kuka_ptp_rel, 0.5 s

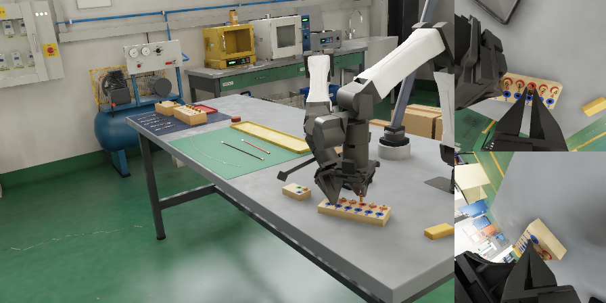R joints 52 41 88 7 64 -104, 398 196 27, 3 76 -65, -20 -63 -75, 0. L joints 8 12 107 61 90 38, 339 234 51, 0 0 -100, -51 86 0, 13. Camera 953 937 493, -34 -88 -32, -91 39 -11

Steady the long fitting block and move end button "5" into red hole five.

L: PTP_REL {A1 -0.83, A2 0.22, A3 0.47, A4 -0.62, A5 0.00, A6 -0.58}
L: GRIP(3.1)
